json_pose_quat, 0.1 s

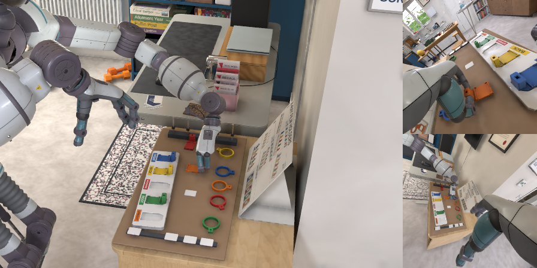R 477 -341 524, 0 0 -100, 72 70 0, 119, tips 21 -14 152, 30 130 154, 6 130 155. L 718 183 22, 1 -2 -100, 5 100 -2, 8, tips 24 -36 133, 27 -76 135, 9 -54 85. Camera 739 -1412 1230, -2 84 -55, 100 4 3
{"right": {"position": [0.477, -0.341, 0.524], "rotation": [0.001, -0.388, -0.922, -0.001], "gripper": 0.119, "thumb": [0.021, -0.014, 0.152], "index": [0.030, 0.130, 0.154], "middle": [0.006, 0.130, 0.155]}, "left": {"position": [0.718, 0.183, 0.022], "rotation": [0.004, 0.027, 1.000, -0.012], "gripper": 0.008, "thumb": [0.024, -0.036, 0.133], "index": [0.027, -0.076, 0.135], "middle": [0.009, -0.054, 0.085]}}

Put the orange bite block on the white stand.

{"left": {"position": [0.718, 0.183, 0.023], "gripper": 0.000, "thumb": [0.024, -0.042, 0.131], "index": [0.028, -0.070, 0.133], "middle": [0.009, -0.054, 0.082]}}
